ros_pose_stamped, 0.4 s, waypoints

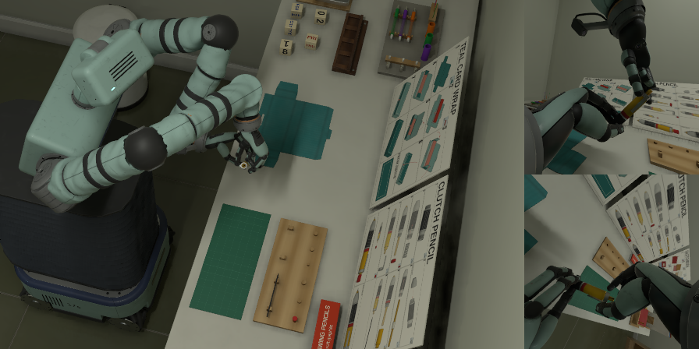R 534 -36 170, -39 -26 -88, 88 -39 -27, 15, tips 13 19 105, 13 59 105, 6 36 59. L 528 4 120, 80 -47 -38, -60 -63 -49, 10, tips 12 -28 104, 17 -50 105, 3 -51 104. Base. Camera 791 -1051 1777, -11 52 -84, 97 24 2
right_pose: {position: {x: 0.5339, y: -0.0361, z: 0.1698}, orientation: {x: -0.797, y: -0.554, z: 0.240, w: 0.003}}
right_gripper: {position: 0.0154}
right_thumb: {thumb_x: 0.0133, thumb_y: 0.0194, thumb_z: 0.1047}
right_index: {index_x: 0.0131, index_y: 0.0590, index_z: 0.1055}
right_middle: {middle_x: 0.0056, middle_y: 0.0359, middle_z: 0.0592}
left_pose: {position: {x: 0.5278, y: 0.0037, z: 0.1201}, orientation: {x: -0.709, y: 0.430, z: -0.559, w: 0.005}}
left_gripper: {position: 0.0099}
left_thumb: {thumb_x: 0.0120, thumb_y: -0.0277, thumb_z: 0.1041}
left_index: {index_x: 0.0170, index_y: -0.0499, index_z: 0.1051}
left_middle: {middle_x: 0.0031, middle_y: -0.0507, middle_z: 0.1044}
base: {forward: 0.0000, left: 0.0000, turn_left: 0.000}

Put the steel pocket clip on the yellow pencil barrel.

right_pose: {position: {x: 0.5345, y: -0.0383, z: 0.1729}, orientation: {x: -0.797, y: -0.554, z: 0.240, w: 0.003}}
right_gripper: {position: 0.0158}
right_thumb: {thumb_x: 0.0123, thumb_y: 0.0194, thumb_z: 0.1047}
right_index: {index_x: 0.0131, index_y: 0.0594, index_z: 0.1054}
right_middle: {middle_x: 0.0056, middle_y: 0.0365, middle_z: 0.0612}
left_pose: {position: {x: 0.5277, y: 0.0037, z: 0.1202}, orientation: {x: -0.709, y: 0.430, z: -0.559, w: 0.006}}
left_gripper: {position: 0.0000}
left_thumb: {thumb_x: 0.0149, thumb_y: -0.0499, thumb_z: 0.0950}
left_index: {index_x: 0.0167, index_y: -0.0351, index_z: 0.0990}
left_middle: {middle_x: 0.0037, middle_y: -0.0430, middle_z: 0.1007}
